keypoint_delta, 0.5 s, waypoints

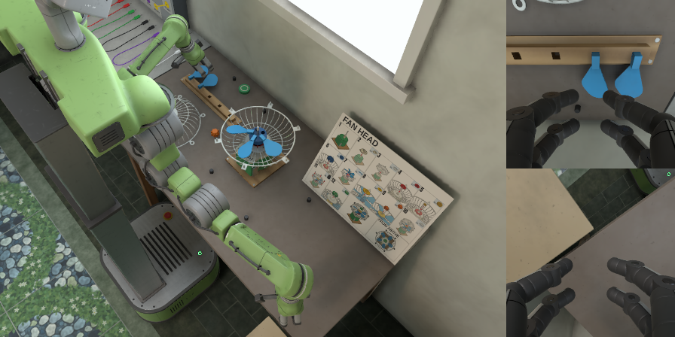R 95 1251 328, 0 100 1, -12 -1 99, 36, tips 19 -26 147, 18 26 146, -18 26 147, -18 -26 147. L -193 1228 1239, 27 94 22, -64 0 77, 25, tips 18 20 147, 18 -20 146, -18 -20 147, -18 20 147. Base. Camera 1350, 0 84 54, 100 0 0

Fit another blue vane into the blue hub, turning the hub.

R500500500501500495500500504t500500500i500500500m500500500r500501500 L495579504498498505506498500t500500500i500499500m500500500r500500500 B500500500
